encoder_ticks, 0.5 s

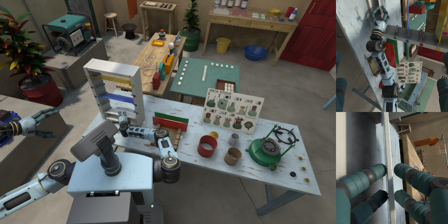R joints 65 -1 -97 62 -15 -47 114, 659 113 81, 92 29 -26, 31 -16 94, 7, tips 19 -13 130, 19 10 131, -19 10 131, -19 -13 130. L joints 95 130 -47 129 -33 75 -19, 291 333 437, 65 -53 -55, 48 -28 83, 112, tips 19 66 131, 19 -66 131, -19 -66 131, -19 66 131. Torso joints 630. Base. Camera -252 -186 1098, 68 -5 -73, -4 -100 3
2788,2041,940,2749,1878,1508,3350,7,19,-13,130,19,10,131,-19,10,131,-19,-13,130,3132,3523,1515,3520,1673,2906,1828,112,19,66,131,19,-66,131,-19,-66,131,-19,66,131,630,0,0,2048

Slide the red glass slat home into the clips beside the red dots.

2845,2239,974,3184,2085,1317,3259,13,19,-14,131,19,15,131,-19,15,131,-19,-15,131,3132,3523,1516,3519,1673,2907,1829,112,19,66,131,19,-66,131,-19,-66,131,-19,66,131,630,0,0,2049
